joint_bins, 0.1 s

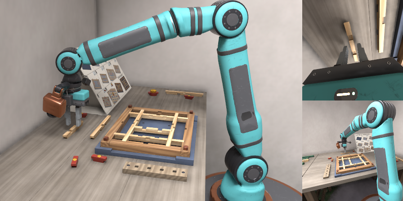R joints -11 10 101 0 69 -71, 731 126 837, 0 0 -100, -99 14 0, 28. Camera 398 1089 1264, 5 -95 -32, -100 -7 4

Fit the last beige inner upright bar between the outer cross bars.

128 129 130 128 126 128 65
